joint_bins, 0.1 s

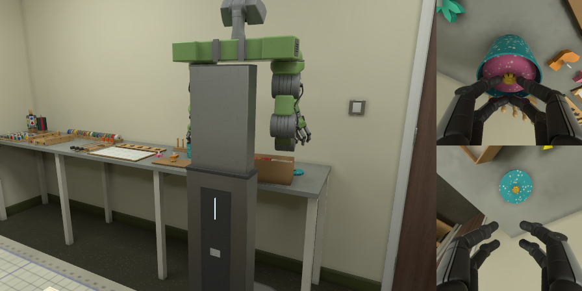R joints -9 -12 57 86 103 149 63, 520 -189 193, 31 -20 -93, 54 84 0, 35, tips 19 -25 146, 18 26 146, -18 25 147, -18 -25 147. L joints 36 24 21 66 143 109 61, 567 555 107, 28 24 -93, -67 75 -1, 23, tips 18 19 146, 18 -20 146, -18 -7 142, -18 7 142. Torso joints 747. Base. Camera -1165 -515 544, 87 44 -22, 45 -89 0

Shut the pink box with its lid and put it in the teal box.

125 133 111 132 136 116 146 71 128 128 128 128 128 128 128 128 128 128 128 128 128 128 128 128 128 128 128 51 128 129 128 128 127 128 128 127 128 128 129 128 128 128 128 128
